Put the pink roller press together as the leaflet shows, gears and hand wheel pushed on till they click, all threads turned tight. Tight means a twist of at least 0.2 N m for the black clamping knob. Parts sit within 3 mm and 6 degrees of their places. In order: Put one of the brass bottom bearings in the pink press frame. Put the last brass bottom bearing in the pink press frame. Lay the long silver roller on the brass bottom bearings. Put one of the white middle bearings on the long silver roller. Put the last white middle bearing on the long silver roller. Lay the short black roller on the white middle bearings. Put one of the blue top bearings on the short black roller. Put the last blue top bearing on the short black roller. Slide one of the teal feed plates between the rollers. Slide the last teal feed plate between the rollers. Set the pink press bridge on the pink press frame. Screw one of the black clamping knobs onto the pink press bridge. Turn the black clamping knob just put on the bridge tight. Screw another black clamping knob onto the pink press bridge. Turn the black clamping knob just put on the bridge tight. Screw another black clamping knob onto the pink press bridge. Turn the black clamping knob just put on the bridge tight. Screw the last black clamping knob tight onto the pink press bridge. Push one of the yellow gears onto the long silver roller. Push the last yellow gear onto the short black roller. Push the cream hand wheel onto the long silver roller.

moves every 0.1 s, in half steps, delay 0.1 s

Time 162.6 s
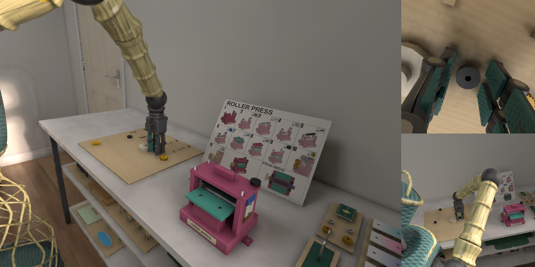C520 R458603471500600500579499439036e436465385

R500498502500500500473
hold
hold
hold
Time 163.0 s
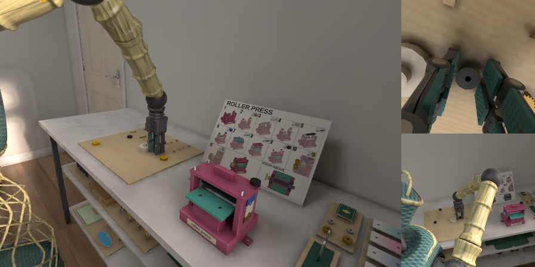C520 R458603471500600500579500439022e436465385

hold
hold
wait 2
R500486498
R502470496
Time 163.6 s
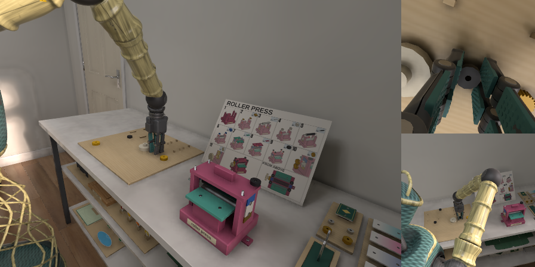C520 R458603471500600500579500439022e436465385

R509448485500494500500
R520436465500486500500e498474440
R538440438500476502500e506484410
R553452413500466502500e509494394
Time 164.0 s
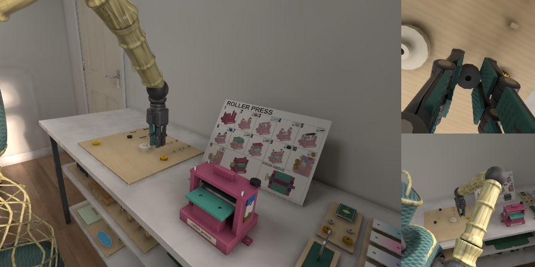C520 R461591465501600500584499445022e435459377

R562454402500462500500e505498386
R562452398500460500500e501504386
R562452398500458500500e495506389
R564454398498460500500e492508395
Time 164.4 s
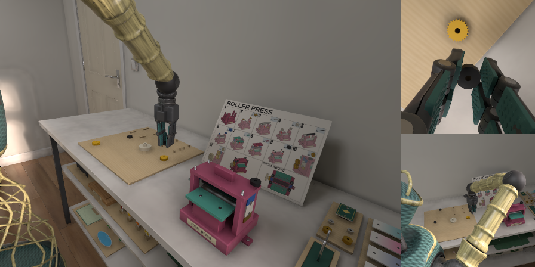C520 R475580443500600501596500473022e436459352

R564454398498460500500e488508401
R564452398500458500500e486512405
R562452398500458500500e484516409
R564454398498460500500e481516417
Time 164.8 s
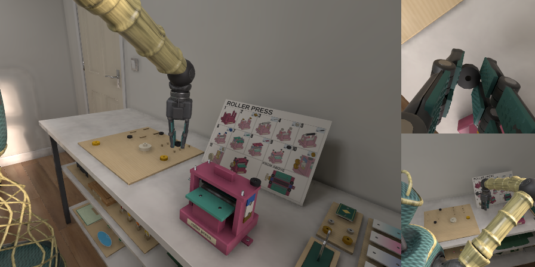C520 R489570420500600501600500504022e434461329

R564456398498460498500e481516425
R564456398500458498500e480518429
R565464396500456500500e484522437
R567474392498456500500e487526445
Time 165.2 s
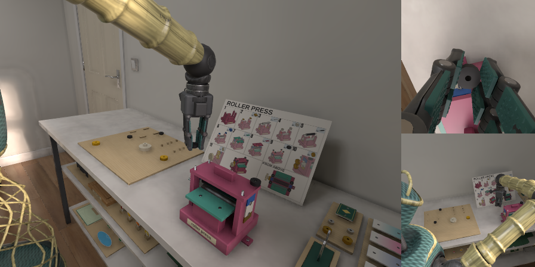C520 R504560397500600501594499535022e429465311

R569486392498458500500e489530451
R567496394500458500500e493534457
R565502396500456498500e496534466
R562504400500460498500e498532472
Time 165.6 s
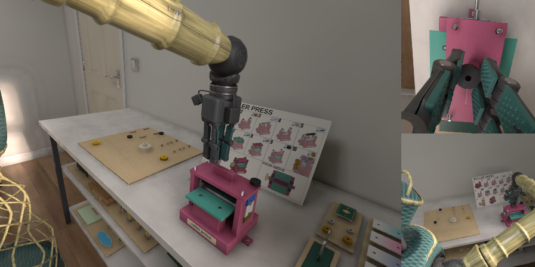C520 R519558372500600501577499564022e427472300

R551508419498468498500e501528482
R538512442498474498500
R520518469498484498500
R507522488
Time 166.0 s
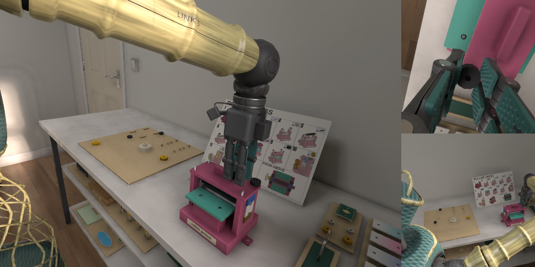C520 R529560355500600501560499580022e427479295

R502516498
R500504502500500500500
hold
hold
hold
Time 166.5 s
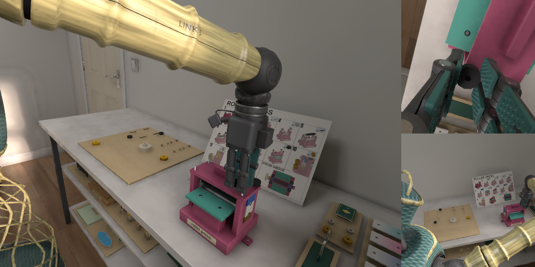C520 R529563354500600501560499580022e428480295

hold
hold
R498498504
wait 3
R506500500
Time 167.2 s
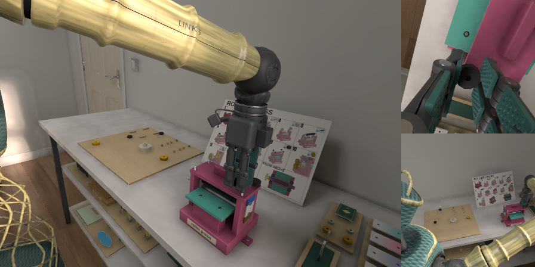C520 R529563355500600501560499580022e428480295

R512500499
R514502499
R512502497
R506502498
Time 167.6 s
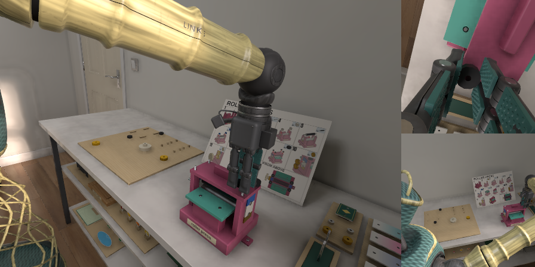C520 R532563354500600501560499580022e429481297

R502504500
R500508502
R498510502
R498510500
